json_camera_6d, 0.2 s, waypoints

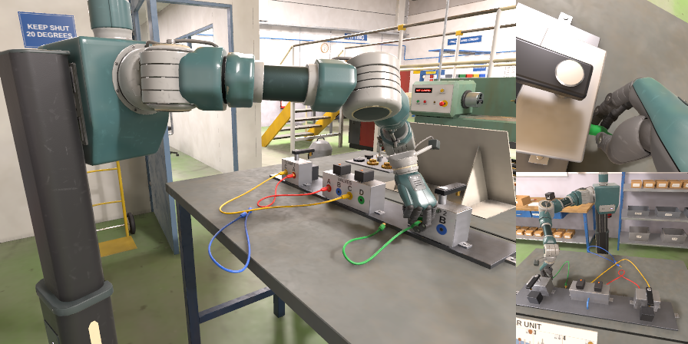R 411 131 865, 6 84 54, 28 51 -81, 4, tips 8 41 122, 24 58 125, 6 62 126, -10 43 56, -22 42 51. Base. Camera 415, -2 -97 -26
{"arm": {"position": [0.411, 0.131, 0.865], "rotation": [0.957, -0.205, 0.208, 0.285, 0.506, -0.814], "gripper": 0.004, "thumb": [0.008, 0.041, 0.122], "index": [0.024, 0.058, 0.125], "middle": [0.006, 0.062, 0.126], "ring": [-0.010, 0.043, 0.056], "little": [-0.022, 0.042, 0.051]}, "base": [0.000, 0.000, 0.000]}

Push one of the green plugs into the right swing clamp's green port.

{"arm": {"position": [0.418, 0.126, 0.874], "rotation": [0.952, -0.224, 0.210, 0.298, 0.516, -0.803], "gripper": 0.000, "thumb": [0.020, 0.073, 0.105], "index": [0.020, 0.039, 0.117], "middle": [0.005, 0.041, 0.115], "ring": [-0.010, 0.042, 0.056], "little": [-0.021, 0.041, 0.051]}, "base": [0.000, 0.000, 0.000]}
